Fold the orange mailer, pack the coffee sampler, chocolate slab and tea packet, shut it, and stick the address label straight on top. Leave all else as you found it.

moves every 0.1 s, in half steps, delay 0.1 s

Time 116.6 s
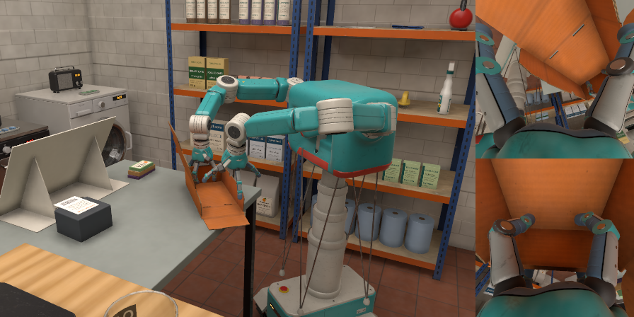C520 R466652611503600507411499546080t500454623i546500623m500547623r454500623e487578673 L494634553490594532405500469126t500594609i594500609m500406610r406500609e564567510

R504502501501500504500 L491500468506500503500
R504500501501500506500 L499498496
R504500501501500506500
R502506500
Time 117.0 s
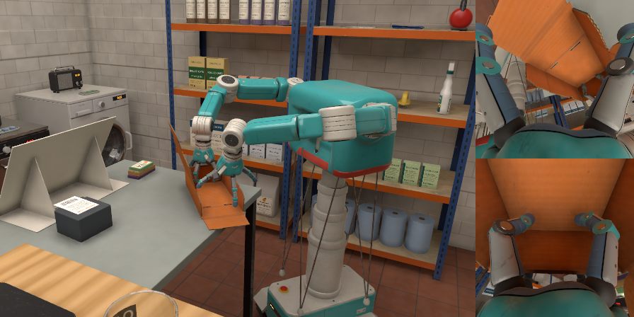C520 R466653611499600508411495545080t500453623i546500623m500547623r454500623e487577672 L492635546488593536405500469126t500594609i594500609m500406610r406500609e566571508

R502512500500500502500
R502520500500500502500
R502526500
R504526503502500500500i502500501
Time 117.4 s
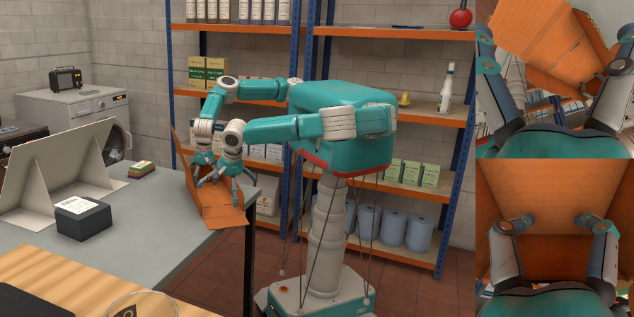C520 R466655610497600507411494546080t500453623i545500622m500547623r454500623e487578672 L492635546488593536405500469126t500594609i594500609m500406610r406500609e566571508

R504526503
hold
Ri503500501
hold
